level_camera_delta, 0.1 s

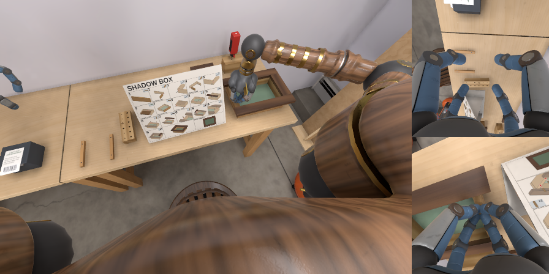R 168 647 519, 0 100 0, -68 0 73, 3, tips 0 -11 179, 11 -1 179, 0 11 179, -12 0 179. L -687 419 334, 0 100 0, -89 0 45, 86, tips 0 53 179, 53 0 178, 0 -53 179, -53 0 179. Base. Camera 743, 0 91 42, 100 0 0

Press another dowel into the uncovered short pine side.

R499500501500500500502t500500500i501500500m500501500r499500500 L500500500500500500501i500500500m500500500r500500500 B500500500
